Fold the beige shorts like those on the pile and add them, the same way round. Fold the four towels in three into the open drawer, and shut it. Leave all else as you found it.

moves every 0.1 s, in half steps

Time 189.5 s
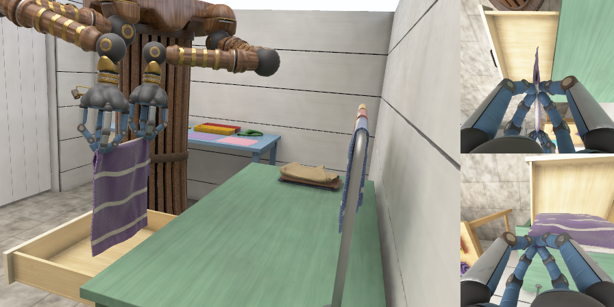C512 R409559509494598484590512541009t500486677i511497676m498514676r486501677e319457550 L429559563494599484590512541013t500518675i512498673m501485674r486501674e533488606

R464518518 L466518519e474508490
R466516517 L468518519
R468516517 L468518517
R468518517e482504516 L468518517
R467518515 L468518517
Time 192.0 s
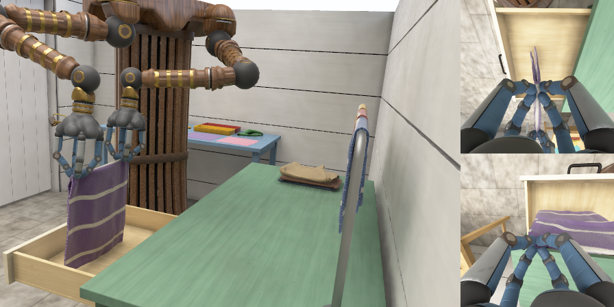C512 R389582516494599484590512541009t500486677i511497676m498514676r486501677e305470562 L410582571494599484590512541013t500518675i512498673m501485674r486501674e515501603

R523520495 L522520497
R522518495e524516477 L523520495e514504506
R522518495 L523520495
R523520495 L523520495
R524520496 L522520497
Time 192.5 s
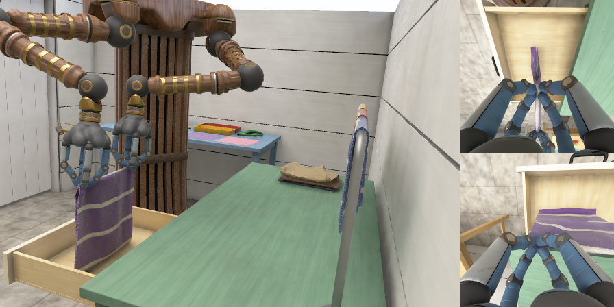C512 R396588514494599484590512541009t500486677i511497676m498514676r486501677e310475556 L416588568494599484590512541013t500518675i512498673m501485674r486501674e520503605

R522520495 L522520497
R522520495 L522520495
R522520495 L522522495
R521520493 L522522495
R522520495 L522520495
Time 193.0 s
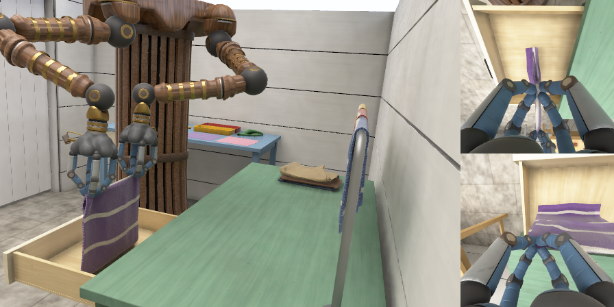C512 R401595512494599484590512541009t500486677i511497676m498514676r486501677e316480552 L421595566494599484590512541013t500518675i512498673m501485674r486501674e524506608

R522520495 L523520495e510502505
R522520495 L522522497
R522520495 L522520497
R522522495 L522522497
R522520495 L522522495
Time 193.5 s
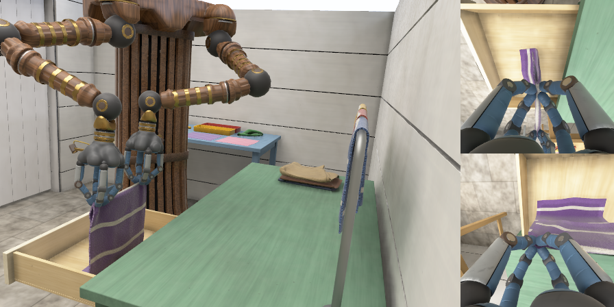C512 R407601510494599484590512541009t500486677i511497676m498514676r486501677e322486549 L427601564494599484590512541013t500518675i512498673m501485674r486501674e527508610

R522520495 L522522495
R522520495 L522520495
R522522495 L520522496
R520522496 L520522496
R520522496 L522522495
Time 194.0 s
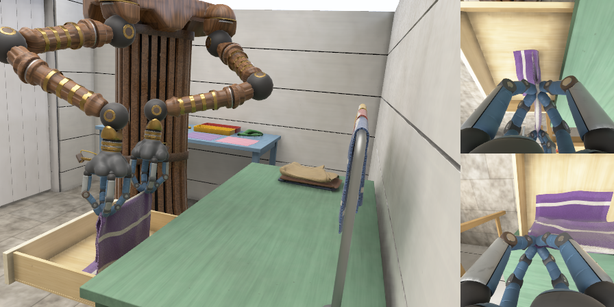C512 R413608508494599484590512541009t500486677i511497676m498514676r486501677e327492546 L433607562494599484590512541013t500518675i512498673m501485674r486501674e530511613

R520520496 L522522495e508504506
R520520496e527516487 L520522498e506504504
R522522495e530516488 L520522496e504506505
R522524495 L520524496
R520524496 L520522496
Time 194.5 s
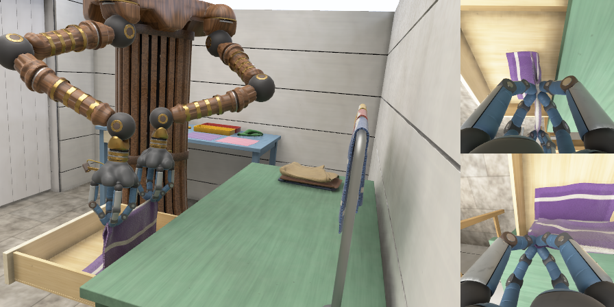C512 R418614506494599484590512541009t500486677i511497676m498514676r486501677e334496543 L438614560494599484590512541013t500518675i512498673m501485674r486501674e532513615

R520522496 L520522496
R520522496 L522522495
R519522494 L520524498
R518522496 L520524498
R518522496 L520524496
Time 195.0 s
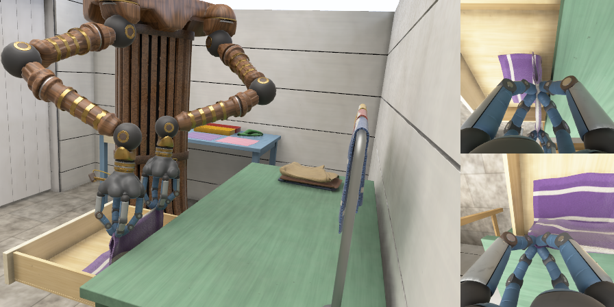C512 R424621504494599484590512541009t500486677i511497676m498514676r486501677e340502542 L444621558494599484590512541013t500518675i512498673m501485674r486501674e534516617

R518520496 L518522496
R510512499 L510512499
R503502501
hold
hold
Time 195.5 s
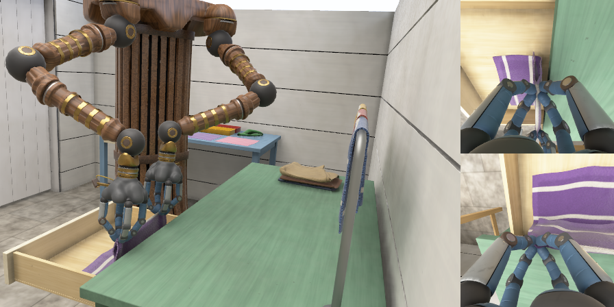C512 R426624503494599484590512541009t500486677i511497676m498514676r486501677e343504542 L446625557494599484590512541013t500518675i512498673m501485674r486501674e534517618

hold
hold
hold
hold
hold
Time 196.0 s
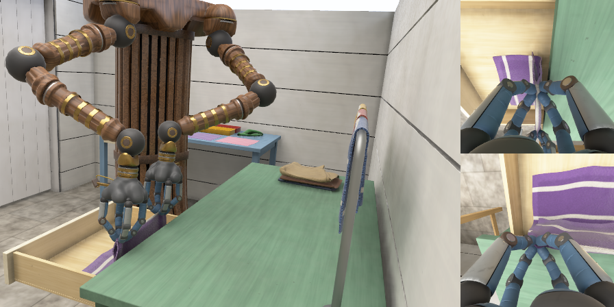C512 R426624503494599484590512541009t500486677i511497676m498514676r486501677e343504542 L446624557494599484590512541013t500518675i512498673m501485674r486501674e534517618

hold
hold
L501498504
hold
hold
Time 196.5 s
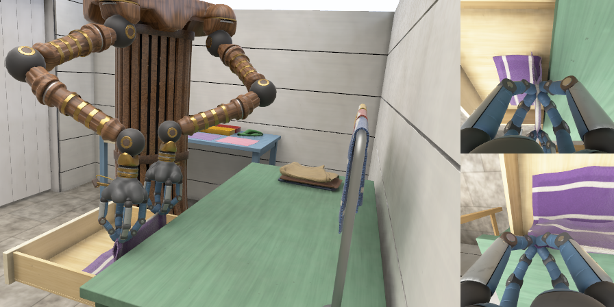C512 R426624503494599484590512541009t500486677i511497676m498514676r486501677e343504542 L446624557494599484590512541013t500518675i512498673m501485674r486501674e534517618

hold
hold
hold
hold
hold
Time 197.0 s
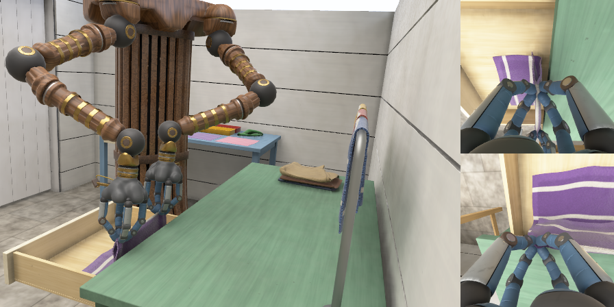C512 R426624503494599484590512541009t500486677i511497676m498514676r486501677e343504542 L446624557494599484590512541013t500518675i512498673m501485674r486501674e534517618

hold
hold
hold
hold
hold
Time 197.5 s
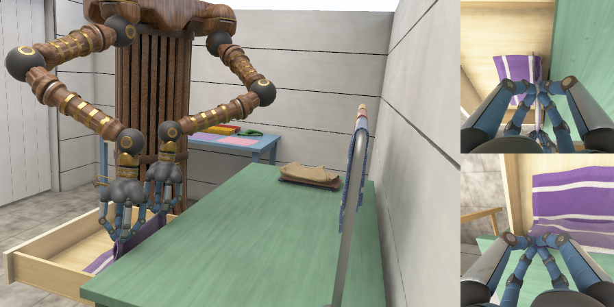C512 R426624503494599484590512541009t500486677i511497676m498514676r486501677e343504542 L446624557494599484590512541013t500518675i512498673m501485674r486501674e534517618

hold
hold
R492504507497500499500 L492504507499500498500
R484510509497500497500 L484510509499500496500e477502488
R480512511498500494500 L478512511496500495500
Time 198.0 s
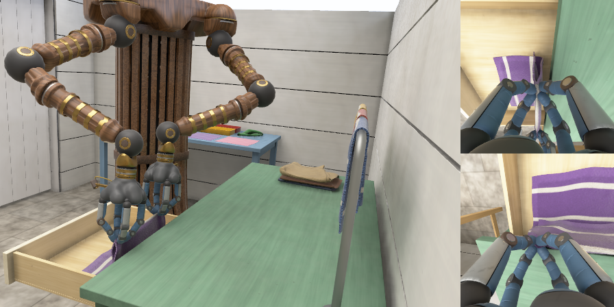C512 R424626504495598483590512541009t500486677i511497676m498514676r486501677e341505543 L445626558495599484590511541013t500518675i512498673m501485674r486501674e532518617

R480510509498500494500 L478510509496500495500
R478510509498500492500 L478510511498500492500
R478510509498500492500 L480510511497500490500
R478510511495500491500e472504517 L481510512497500490500
R480508511495500491500e471506520 L479510513496500493500
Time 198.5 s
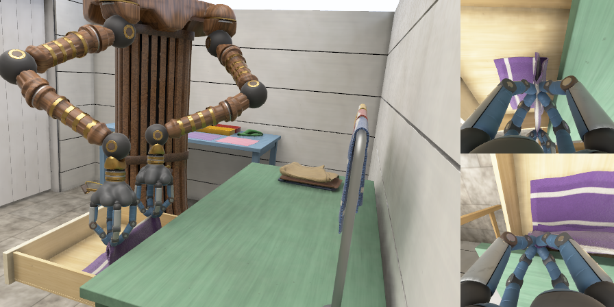C512 R419629506502598480591506541009t500486677i511497676m498514676r486502677e332507548 L439629560502598481591506541013t500518675i512498673m501485674r486501674e524519614

R478510511497500490500i491503495 L480512511496500493500
R480512509498500492500 L480512511497500490500
R482512510498500492500 L480512509497500490500
R484512509498500492500 L482514510498500492500t500496498m499506497
R482514510498500494500 L482514510498500494500
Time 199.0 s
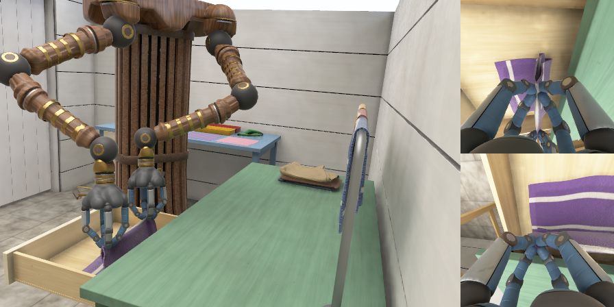C512 R414633508510597478591500541009t500486677i511497675m498514676r486502677e324510555 L434633562510597479591500541013t500518676i512498673m501485674r485501674e515522612

R482514510496500495500 L484514509496500495500
R483514507496500493500 L484516509496500495500
R483516507498500492500 L484518509498500494500i497502499e465504495
R483518507498500494500 L482516510498502494500r505499497
R484518509498500494500 L485516507496500493500t500495498
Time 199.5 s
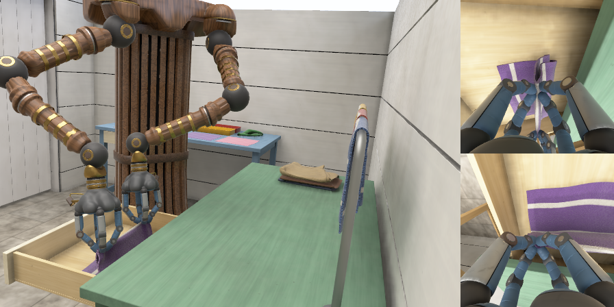C512 R409638509515596476591496541009t500486677i511497675m498514676r486502677e319513561 L429638564515596477591496540013t500518676i512498673m501485674r485501674e507523611

R484518509496500495500 L484518509496500493500
R483516507496500493500 L484518509498500494500
R483516507498500492500 L485518511498500494500r506499497
R483516507498500494500 L486516509496500495500i496502498
R484516509496500495500 L484516509496500495500
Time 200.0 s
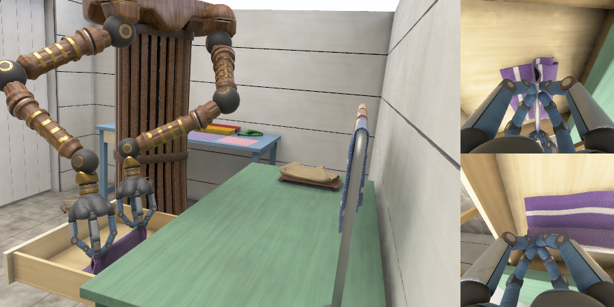C512 R405643511521594474591491541009t500486677i511497675m498514676r486502677e314516567 L425643565520594474591492541013t500518676i512498673m501485674r485501675e498527612

R484516509496500495500 L484516509498500494500m499506497
R484516509498500494500 L484516509498500494500
R483516507498500494500 L484516509498500494500
R483516507498502494500 L484516509498500494500
R483516507 L483516507496500495500
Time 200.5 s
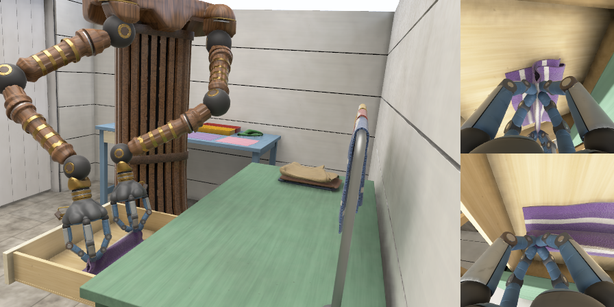C512 R401648512526593472590487541009t500486677i511497675m498515676r486502677e311519573 L421648567525593473590487541013t500518676i512498673m501485674r485501675e489530613

R484516509497500497500 L483516507497500497500
R484516509496498495500 L484516509497500497500
R482516508498500494500 L484516509498500494500e459506505
R482516508498500494500 L484516509498502494500e455504504
R483516507 L483516507497502497500
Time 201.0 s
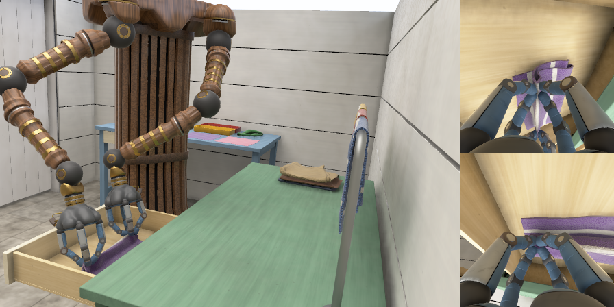C512 R396653514530591471590484541009t500486677i511497675m498515676r486502677e308521578 L416653568530591471590484541013t500518676i512498673m501485674r485501675e479532615

R483516507497500497500 L484516509497500497500
R486516509498500494500 L484516509498500494500
R486514509498500494500 L484514509498500494500
R489508506 L490508507
hold
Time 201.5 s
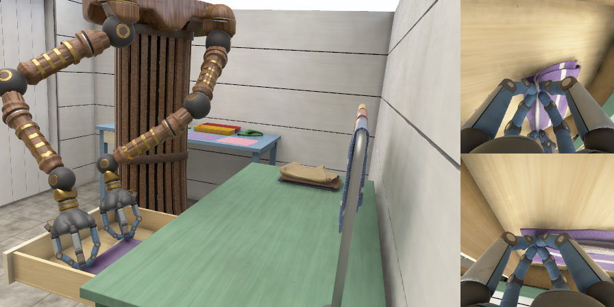C512 R392657516533589469589481542009t500486677i511497675m498515676r486502677e307523582 L412657570533589470589481541013t500518676i512499673m501485674r485501675e470535618

hold
hold
hold
R499496503 L499496504
R497494503t500501498i499503498m502496497r504498496 L497496505t500499499i502501501m499500500r501499499
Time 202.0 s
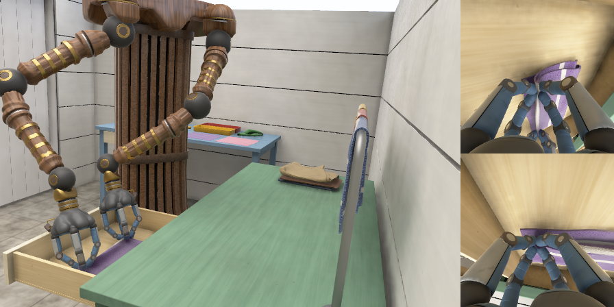C512 R392657516533589469589481542009t500486677i511497675m498515676r486502677e307523582 L412657570533589469589481541013t500518676i512499673m501485674r485501675e471534618

R495494504t500490501i512503502m502508501r492498500 L495496504t500508501i513501504m499490503r490499502
R495494504t500485501i520503503m502516502r483498501 L495494504t500514503i519502506m499483505r483499504
Rt500482503i521503504m502517503r482498503 L497494503t500514502i520502505m499483504r483499504
R497496505t500489502m501513502 L497494503t500508502i512501503r489499503
R497494505t500495501i506500501m500506501r494500501 L495494504i505500501m500496501
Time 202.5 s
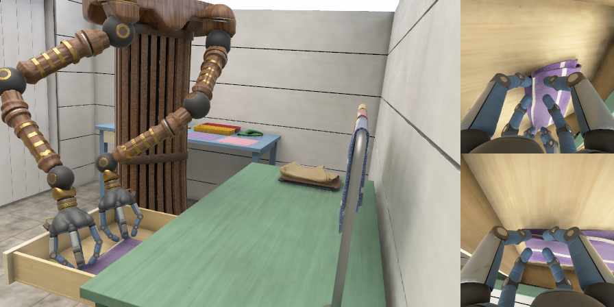C512 R391656516533589469589481542043t500468679i531500679m500531679r469500679e306522582 L411656570533589469589481541044t500532679i531500679m500469679r469500679e470534617

R495494504 L495494504r499500500
R495494504 L496496506
R497494503 L497496505
R497494503 L497494503
R496494506 L497494503
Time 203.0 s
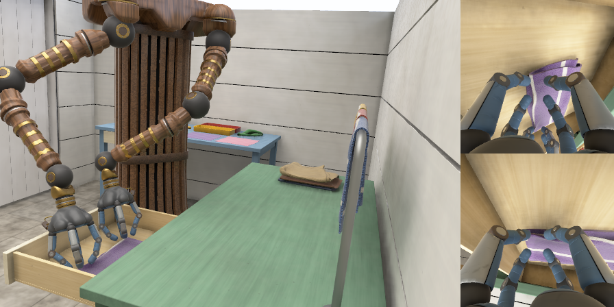C512 R390655516533589469589481542045t500467679i533500679m500533679r467500679e305521582 L410655571533589469589481541045t500533679i532500679m500468679r468500679e470534617

R496494506 L496494506
R497492503t500497500i503500500m500503500r497500500 L496494506t500502499i502500500m500498500r498500500
R495484504503500503500t500492500i508500500m500508500r492500500 L495484504503498503500t500507499i508500500m500492500r492500500
R495472504507500508500t500488500i512500500m500512500r488500500 L495472504507498508500t500512500i512500500m500487500r488500500
R497466503509500510500 L498466501507500510500t500510500m500489500
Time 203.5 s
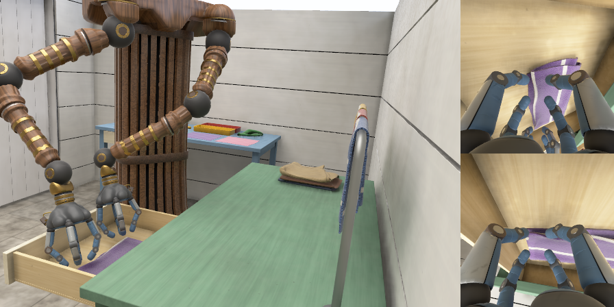C512 R388652517531591471590483541059t500460679i539500679m500539679r461500679e304516580 L408652571531591472589483541057t500539679i538500679m500462679r462500679e472533616

R499462503509498510500 L501464502507500510500e527480481
R501460502507498510500 L501460502507498508500r497500500e528478483
R503458503507498508500 L503458501509498508500
R505456503509498508500 L504458501509500510500
R506454498509500510500 L506454498509500510500
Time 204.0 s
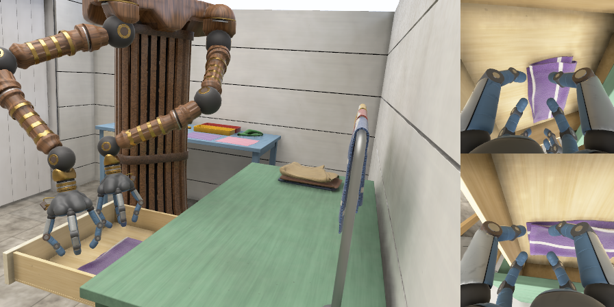C512 R388643517524595478590487541070t500455679i545500679m500545679r455500679e305504570 L408643572524595478590487541070t500545679i544500679m500455679r456500679e482528612

R512452498509500510500 L510454499509498510500
R514452498509498510500 L514452498509498510500e538480488
R516450497509498510500e517468469 L515450495507498508500e538476488
R517448494507498510500e510484484 L517448494507498508500e539478490
R520446496507498510500e514478479 L520448496509500508500
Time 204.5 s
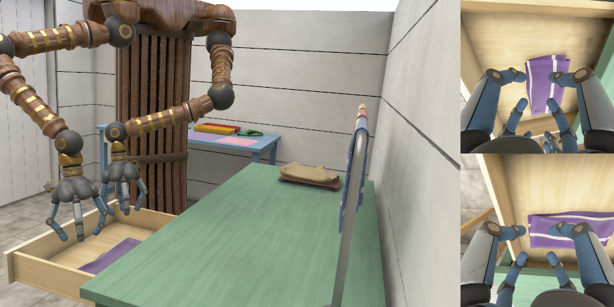C512 R391629516514598487591492541070t500455679i545500679m500545679r455500679e309494562 L411629570514598486591493541070t500545679i544500679m500455679r455500679e495523609

R523444493509500510500e526464464 L523444493509500510500
R529444493509500508500e535458457 L527444491509498510500
R530444490507498508500 L533444491509498510500
R534442489509498510500 L535442491509500508500
R536440488509498510500 L536440488509500508500
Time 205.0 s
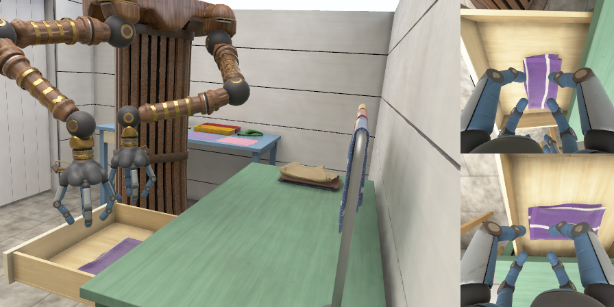C512 R399614513506600495591497541070t500455679i545500679m500545679r455500679e317482552 L419613568506600494591497541070t500545679i544500679m500455679r455500679e509517608

R538440488507498510500 L540442487509498508500
R539444490507500508500 L540444487507498508500e547476502
R527464493506500504500 L525466494
L508488499503500501500
hold
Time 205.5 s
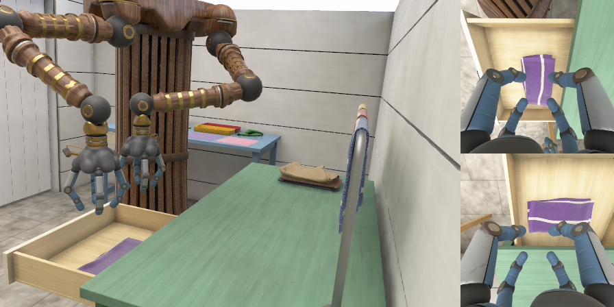C512 R406603511500600500591500542070t500455679i545500679m500545679r455500679e325476545 L426603565500600500591500542070t500545679i544500679m500455679r455500679e519512609

R497498503
hold
hold
hold
hold
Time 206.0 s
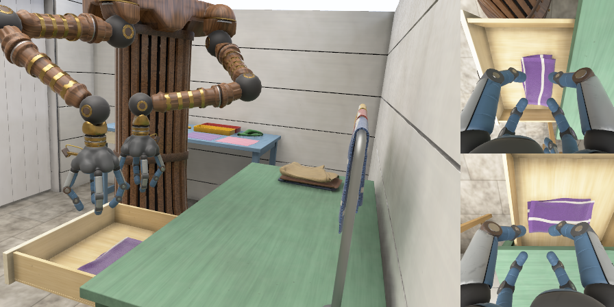C512 R406603511500600500591500542070t500455679i545500679m500545679r455500679e325476545 L426603565500600500591500542070t500545679i544500679m500455679r455500679e519512609

hold
hold
B501500503
B502499513
B504498528
